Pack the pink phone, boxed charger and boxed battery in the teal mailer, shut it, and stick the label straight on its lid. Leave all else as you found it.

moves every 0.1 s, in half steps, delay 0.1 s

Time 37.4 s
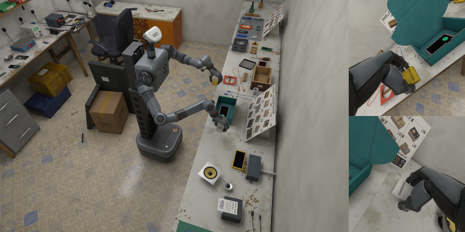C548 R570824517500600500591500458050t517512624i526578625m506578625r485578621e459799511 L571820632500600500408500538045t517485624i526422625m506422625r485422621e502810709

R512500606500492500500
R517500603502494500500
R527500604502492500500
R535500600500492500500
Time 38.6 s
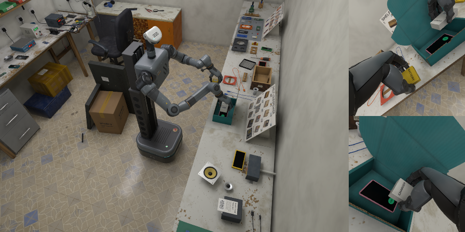C548 R583825565500600500595500469050t516512624i526578625m506578625r485579621e480799532 L571820633500600500408500538045t517485624i526422625m506422625r485422621e502810709

hold
hold
R498516500
R499536498
R499554498
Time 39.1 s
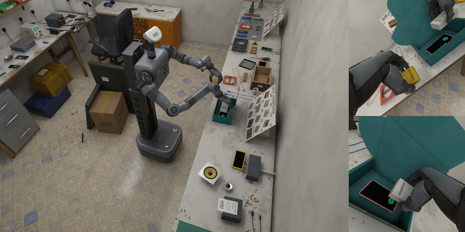C548 R583826564500600500595500469050t516512624i526578625m506578625r485579621e480800532 L571820633500600500408500538045t517485624i526422625m506422625r485422621e502810709

R498562500
R498566500
R498562500
R498550500 Lt501489498i501506499r499501500
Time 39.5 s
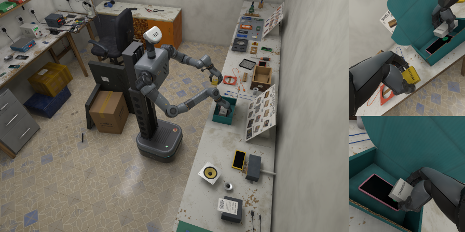C548 R583838564500600501595500469050t516512624i526578625m506578625r485579621e477804534 L571820633500600500408500538045t517485624i526422625m506422625r485422621e502810709

R498536500 Li501506499r499501500
R500524500 Li501506500r499501500
R500520500 Li501506500r499501500
R500510502 Lt501490499i501506500r499501500
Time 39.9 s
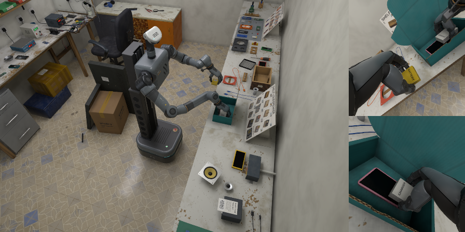C548 R583847564500600500595500469050t516512624i526578625m506578625r485579621e476806535 L571820633500600500408500538045t517484623i526422625m506422625r485422621e502810709

Li501507499r499501500
Li501507499r499501500
Li501506499r499501500
Li501506500r499501500
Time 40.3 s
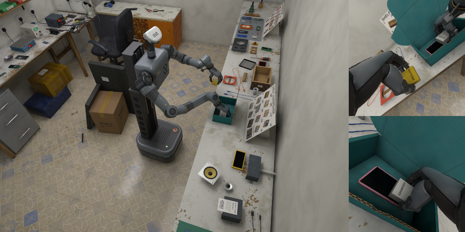C548 R583849564500600501595500469050t516512624i526578625m506578625r485579621e476806535 L571820633500600500408500538045t517484623i526422625m506422625r485422621e502810709

Li501506500r499501500
Rt500508499i500496499m500497499r499500500 Li501506500r499501500
Rt500503500i500499500m500499500 Li501506499r499501500
Rt500499500i500501500m500501500 Li501506499r499502500
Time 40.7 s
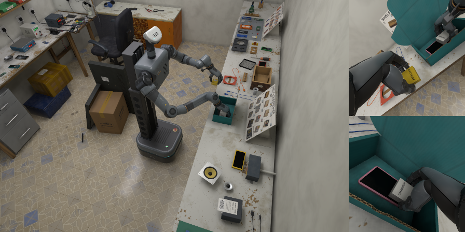C548 R583849564500600501595500469050t516512624i526578625m506578625r485579621e476806535 L571820633500600500408500538045t517484623i526422625m506422625r485422621e502810709

Rt500499500i500501500m500501500r500501500 Li501506499r499502500
Rt500499500i500502500m500502500r500502500 Li501506499r499501500
Rt500498500i500503500m500503500r500503500 Li501506499r499502500
Rt500495500i501507500m500507500r499507500 Li501506500r499502500
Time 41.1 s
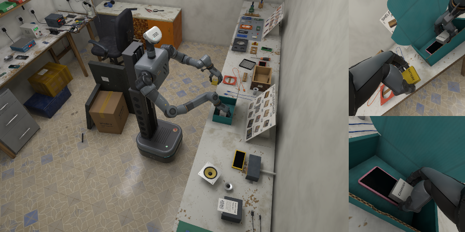C548 R583849564500600501595500469054t516509624i527580625m506580625r484580621e476806535 L571820633500600500408500538045t517484623i526422625m506422625r485422621e502810709

Rt501494500i501507500m500507500r499507500 Li501506500r499502499
Rt501497500 Li501506500r499502499
Lt500490499i501506499r499501500
R500496500t500501500r500501500 L501500496i501506499r499501500
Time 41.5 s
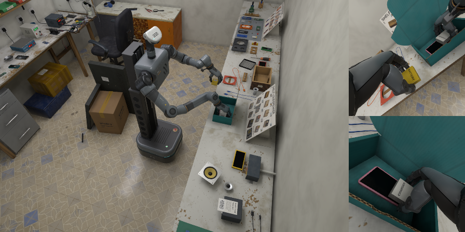C548 R583848564500600500595500469066t517504624i527587625m506587625r484587621e476806535 L571820633500600500408500538045t518484623i526422625m506422625r485423621e502810709

R499476498 L507500481i501506499r499501500
R499450496e506484485 L514502460500498500500i501506499r499501500
R499420496e511474480 L525506436i501506499r499501500
R499402489502500499500 L531508417500496500500i501506500r499501500
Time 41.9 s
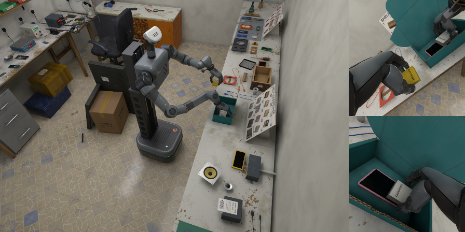C548 R583843564500600500595500469066t517505624i527588625m506588625r484588621e476805534 L573820629500600500407500538045t517485623i526423625m506422625r485422621e505811706

R489404470515504491500 L535506410i501506500r499501500
R476420447531506485500 L534506407500496500500i501506500r499501500
R467444428543508478500 L534506406499496498500i501506499r499501500
R463464418550508474500 L534506406499496498500i501506499r499501500
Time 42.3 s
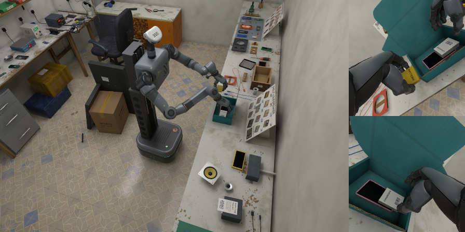C548 R581824558506599512594498466066t517505624i527588625m506588625r484588621e473803527 L580822610499600501406499535045t517485623i526422625m506422625r485422621e517810691

R460476415552510472500 L534508407i501506499r499501500
R460478415552510472500 L532508413498496500500i501506499r499501500
R462480416552510474500 L527506433i501506499r499501500
R467482419552510474500 L519504451i501506500r499502500
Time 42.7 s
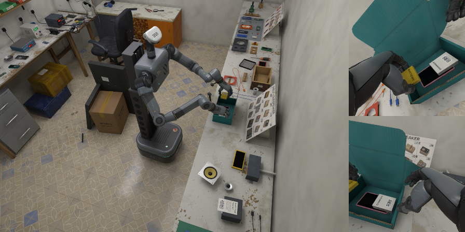C548 R574817542526585546591494459066t517505624i527588625m506588625r484588621e453811520 L587824591499600500405499533045t517485623i526423625m506422625r485422621e525808673

R479486427552512472500 L508502475i501506500r499502500
R496490433552512472500 Li501506500r499502500
R520496445551510472500 L501500502500498500500i501506499r499502500
R542502455551510472500 Li501506499r499502499
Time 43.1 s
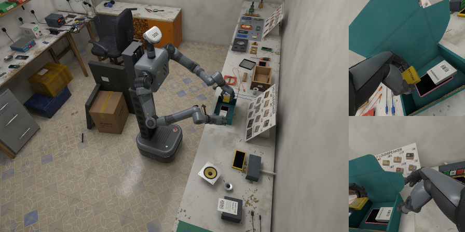C548 R570813527545554571587494450066t517505624i527588625m506588625r484588621e441816521 L590824584500600500405500532045t517485623i526422625m506422625r485422621e526806667

R561508462552510474500 Lt501489499i501506499r499502499
R570510468550510475500 Li501506499r499501500
R561508478540510479500 Li501506499r499501500
R542506488528508487500 Li501506499r499501500
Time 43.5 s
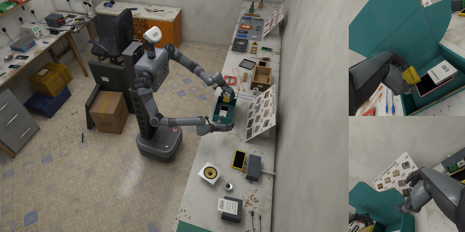C548 R582812519556515581583498444066t517505624i527588625m506588625r484588621e451817527 L590824584500600500405500531045t517485624i526423625m506422625r485422621e526806667

R521502497514504493500 Li501506500r499501500
R506500500 Li501506500r499501500
Li501506500r499501500
Li501506499r499501500
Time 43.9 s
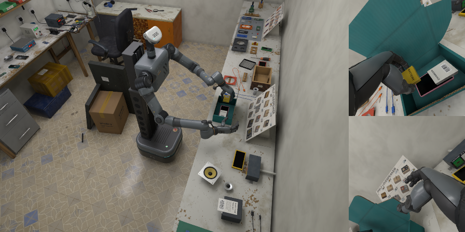C548 R588812517559500581581500441066t517505624i527588625m506588625r484588621e458816530 L590824584500600500405500531045t517484624i526422625m506422625r485422621e526806667

Li501506499r499501500
Li501506499r499501500
L500502500i501506499r499501500
L501518502i501506499r499501500
